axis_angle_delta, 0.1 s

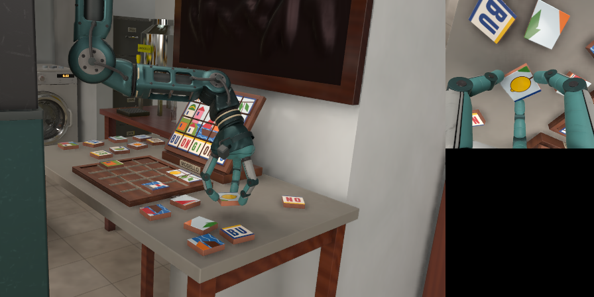R 320 -135 854, 0 -1 -100, -24 97 -1, 55, tips 0 -37 152, 29 17 152, -33 19 152. Base. Camera -206 -912 1195, 52 82 -24, 85 -52 6

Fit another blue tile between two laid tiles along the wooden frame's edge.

position: -0.3 2.0 0.5; rotation: 0.03 -0.02 -1.00 15.0; gripper: 4.0; thumb: 0.0 0.8 -0.3; index: -0.8 -0.5 -0.2; middle: 1.2 -0.7 -0.3
base: 0.0 0.0 0.0
